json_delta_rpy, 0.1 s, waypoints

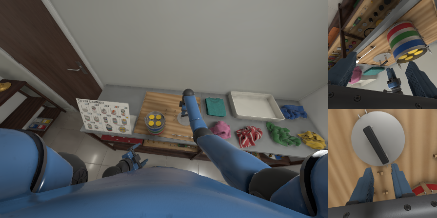R 610 -130 139, 0 0 -100, -99 12 0, 35. L 233 147 240, 59 -32 -74, 76 52 38, 94. Base. Camera 100 5 940, 55 4 -84, 7 -100 0

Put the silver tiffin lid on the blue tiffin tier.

{"right": {"position": {"x": 1.7, "y": -32.2, "z": -10.0}, "rotation": {"roll": -0.3, "pitch": 0.1, "yaw": 15.3}}, "left": {"rotation": {"roll": 0.2, "pitch": 0.2, "yaw": 0.3}}, "base": {"forward": -0.1, "left": 0.0, "turn_left": 0.0}}
